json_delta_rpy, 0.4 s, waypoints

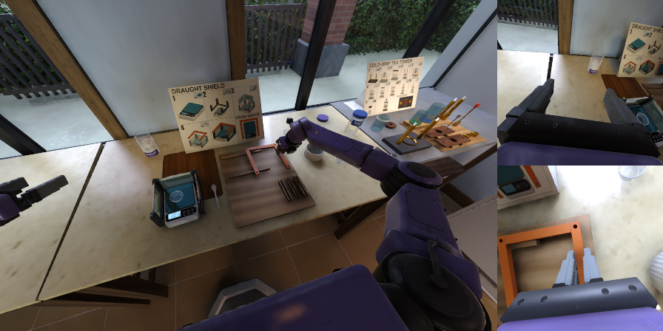R 644 -331 29, 43 9 -90, 3 -100 -9, 17. L 523 441 230, 88 -19 -42, -21 -98 0, 94. Base. Head -16 49. Camera 125 -22 593, 63 -18 -75, -28 -96 0

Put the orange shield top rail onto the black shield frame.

{"right": {"position": {"x": 0.2, "y": 0.6, "z": 43.8}, "rotation": {"roll": -0.1, "pitch": 0.0, "yaw": 0.0}, "grip": 0.00}, "head": {"pan": 0.2, "tilt": -0.1}}
